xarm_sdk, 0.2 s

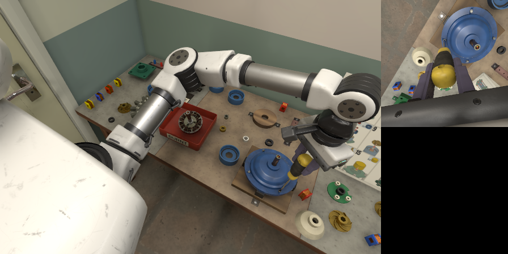R 570 -360 1026, 0 1 -100, 65 76 0, 30. Base. Camera 199 -266 1499, 54 34 -77, 53 -85 -1
arm.set_servo_cartesian([570.3, -360.4, 1026.4, 179.7, -0.5, 139.4])
arm.set_gripper_position(231)
base.move(0.0, 0.0, 0.0)

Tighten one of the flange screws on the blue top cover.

arm.set_servo_cartesian([570.7, -360.3, 1024.4, 179.9, -0.6, 138.9])
arm.set_gripper_position(156)
base.move(0.0, 0.1, 0.0)
